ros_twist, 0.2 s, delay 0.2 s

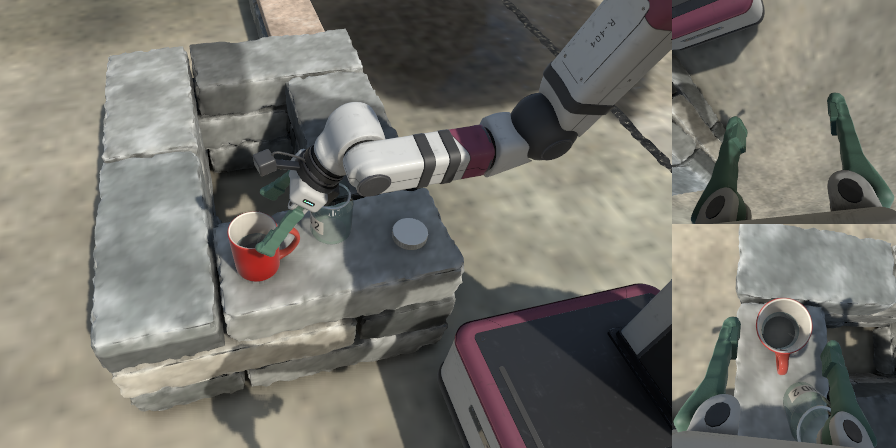R 493 -344 421, 59 -12 -80, -21 -98 0, 100. L 372 212 472, 0 0 -100, 0 100 0, 100. Camera 533 166 1009, -18 -62 -76, -97 25 3

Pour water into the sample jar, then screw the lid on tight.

right_twist: {linear: {x: 0.034, y: -0.006, z: -0.145}, angular: {x: 0.00, y: 0.00, z: 0.00}}
right_gripper: {position: 0.100}
left_twist: {linear: {x: 0.000, y: 0.000, z: 0.000}, angular: {x: 0.00, y: 0.00, z: 0.00}}
left_gripper: {position: 0.100}
